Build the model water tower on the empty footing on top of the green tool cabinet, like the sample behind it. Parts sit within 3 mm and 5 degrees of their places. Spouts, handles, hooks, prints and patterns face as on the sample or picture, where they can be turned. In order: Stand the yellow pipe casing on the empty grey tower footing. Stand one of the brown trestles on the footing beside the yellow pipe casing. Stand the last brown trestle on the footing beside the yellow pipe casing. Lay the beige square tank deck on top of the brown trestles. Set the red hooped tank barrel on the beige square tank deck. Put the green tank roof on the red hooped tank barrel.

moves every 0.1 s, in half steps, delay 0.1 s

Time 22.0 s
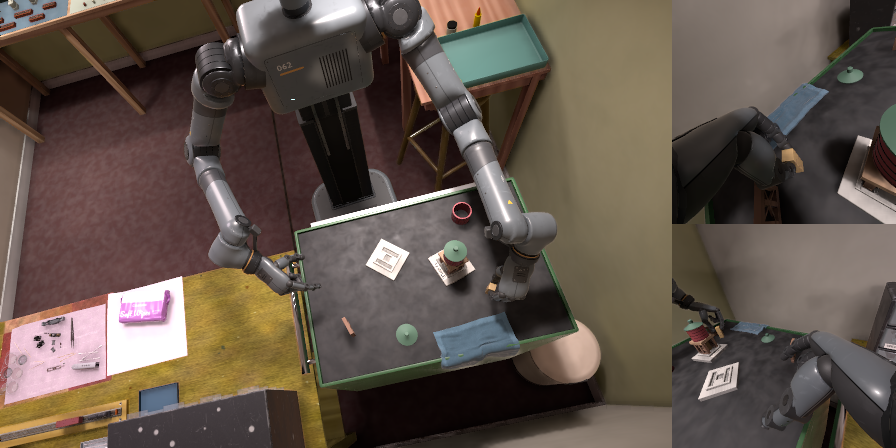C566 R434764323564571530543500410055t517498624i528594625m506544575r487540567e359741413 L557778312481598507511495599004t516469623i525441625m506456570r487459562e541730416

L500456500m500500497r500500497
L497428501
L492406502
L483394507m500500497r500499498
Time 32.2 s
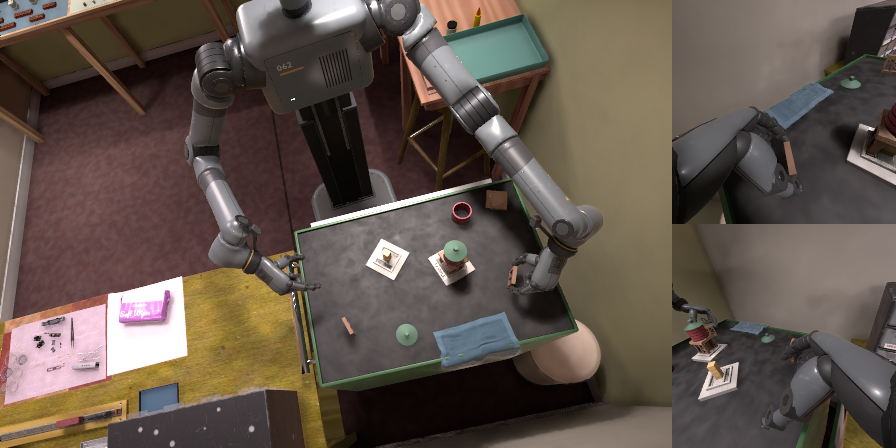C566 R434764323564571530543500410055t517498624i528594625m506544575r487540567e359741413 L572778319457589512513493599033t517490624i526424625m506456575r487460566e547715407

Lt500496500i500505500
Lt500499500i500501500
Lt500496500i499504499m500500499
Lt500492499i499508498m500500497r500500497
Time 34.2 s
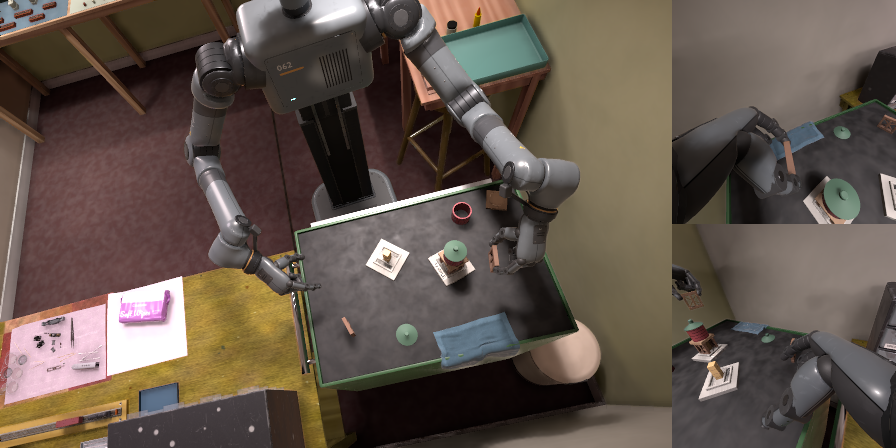C566 R435764323564571530543500410055t517498624i528594625m506544575r487540567e359741413 L550736321455589500482490598029t516487623i526428625m506455564r487458557e547730422

L413472509504462502500
L413480509504464502500
L412488511504464502500
L414492512505464503500
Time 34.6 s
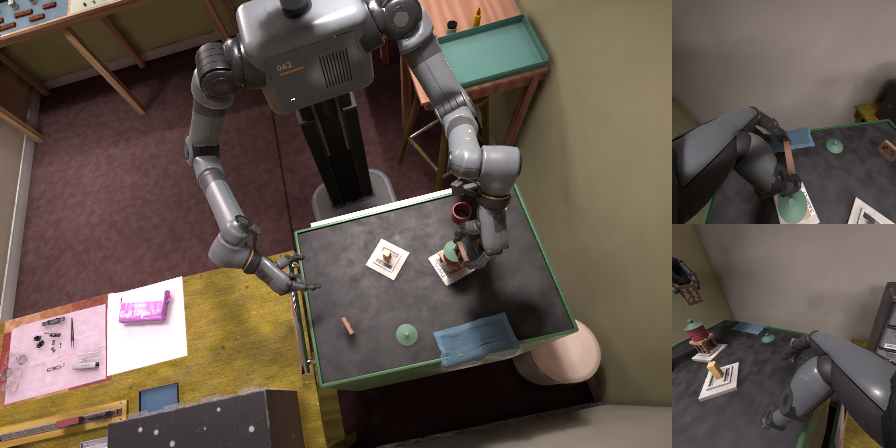C566 R434764323564571530543500410055t517498624i528594625m506544575r487540567e359741413 L532730323455589490456488589029t516487623i526428625m506455564r487458557e539736424

L414500512505464503500
L414506512504464502500
L413514514502464501500
L414520515504464502500e464514499
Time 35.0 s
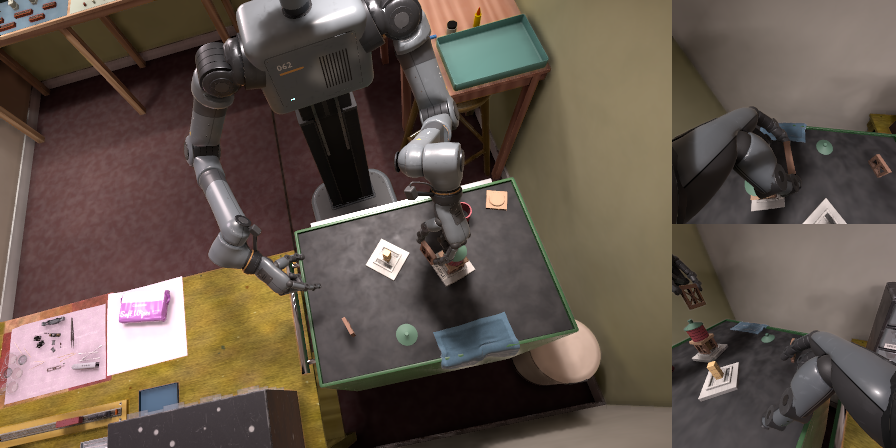C566 R434764323564571530543500410055t517498624i528594625m506544575r487540567e359741413 L513731325458588480433485573029t516487623i526428625m506455564r487458557e529741424

L415530518504462502500e475508500
L418542517504464502500e484504500
L424560518504466502500e485508506
L434576521504468502500e488510514
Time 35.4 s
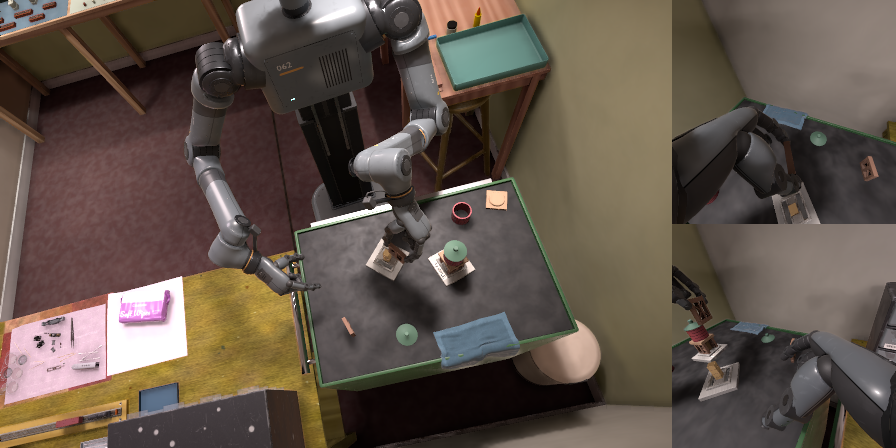C566 R434764323564571530543500410055t517498624i528594625m506544575r487540567e359741413 L496738329464589471416483552029t516487623i526428625m506455564r487458557e523743424

L454590522504476502500e489516528
L472598521502484501500e492518539
L488590518e498516542
L499572515500498500500e505512537
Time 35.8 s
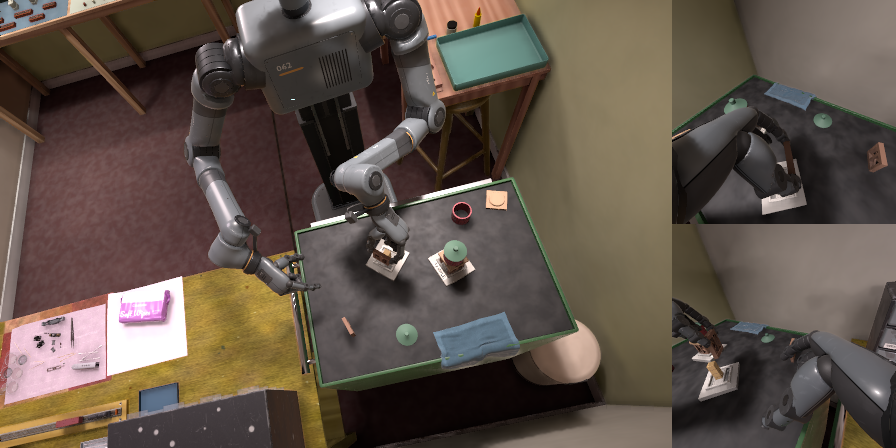C566 R434764323564571530543500410055t517498624i528594625m506544575r487540567e359741413 L487758333468589467409482538029t516487623i526428625m506455564r487458557e521746429

L503552511e506508526
L506536506e505504516
L504522502e503502511
L501514503e501500507
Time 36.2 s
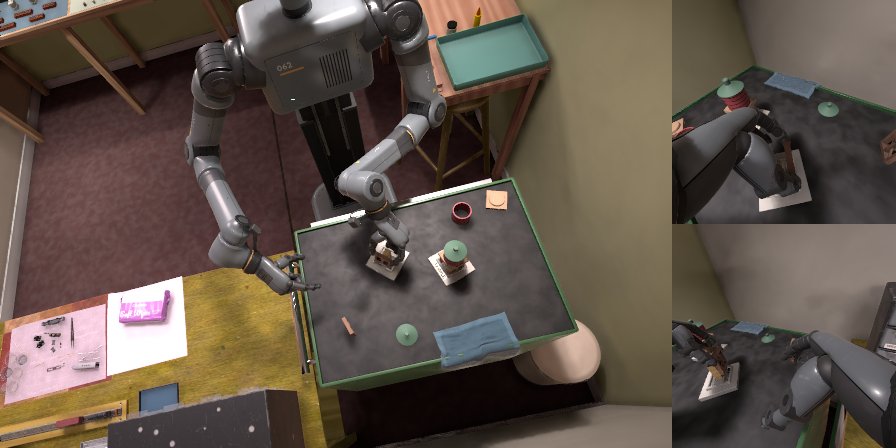C566 R435764323564571530543500410055t517498624i528594625m506544575r487540567e359741413 L488768335469589467409482537029t516487623i526428625m506455564r487458557e522748435

L501510503t503488499r500499499e500500504
L502506501e502500501
hold
L500500500
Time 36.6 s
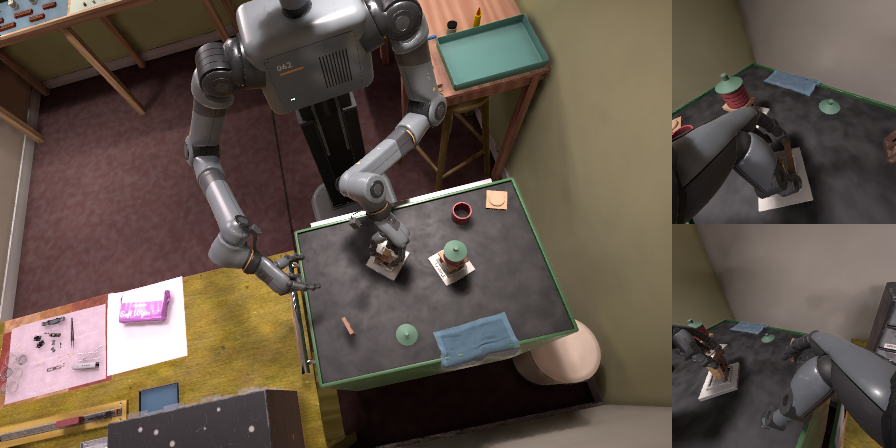C566 R434764323564571530543500410055t517498624i528594625m506544575r487540567e359741413 L488770335469589467409482537029t517487624i526428625m506455564r486457556e522748437

hold
hold
L501504503502500505500
L503510504502500508500
L501510503
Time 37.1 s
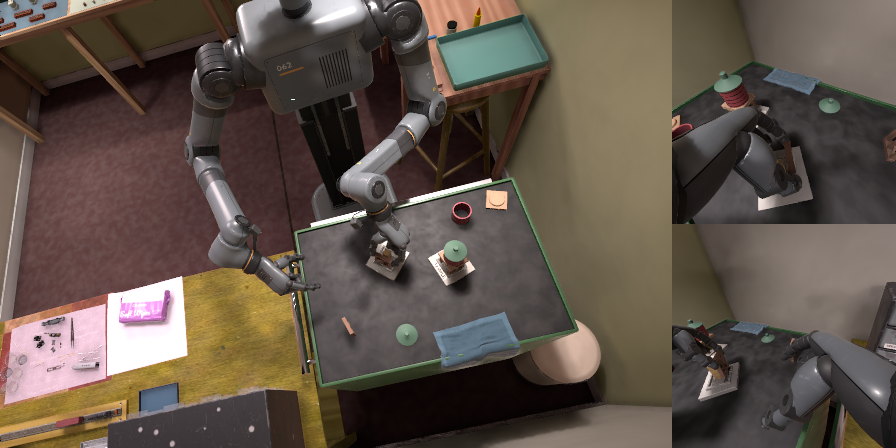C566 R434764323564571530543500410055t517498624i528594625m506544575r487540567e359741413 L488771335466588468410479537029t517487624i526428625m506455564r486457556e522749438

L500508500
L500508500
L502506501
L503504499
